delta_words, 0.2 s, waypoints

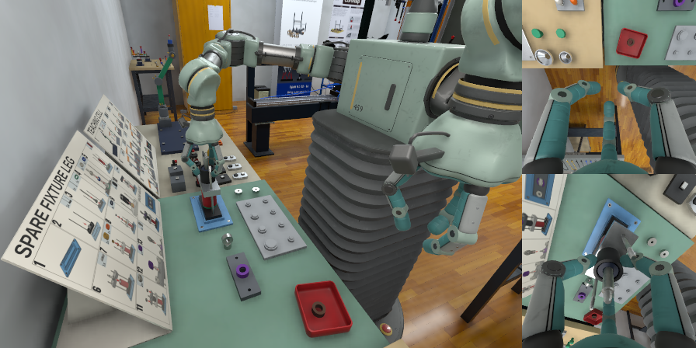R -138 353 611, 0 100 0, 93 0 37, 38, tips 0 -28 146, 23 13 145, -23 13 146. L 217 214 236, 0 100 0, -79 0 61, 29, tips 0 23 146, 20 -11 146, -20 -11 146. Base. Camera 505, 2 51 86, 100 -4 0

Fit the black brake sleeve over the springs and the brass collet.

R right 0 open 7t500496500i503501500m496501500 L close 1t500499500i500500500m500500500 B500500500
